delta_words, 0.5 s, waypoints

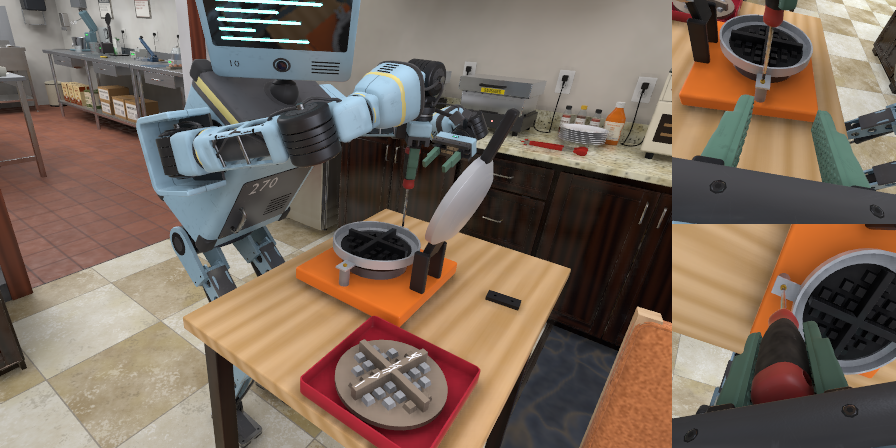R 187 286 919, -2 100 1, -3 1 -100, 32. L 285 310 1066, -62 38 -68, -74 0 68, 49. Base. Camera 520, 2 42 91, 100 -5 0

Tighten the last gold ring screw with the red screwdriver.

R down 1 ccw 24 close 31 L right 0 B500500500
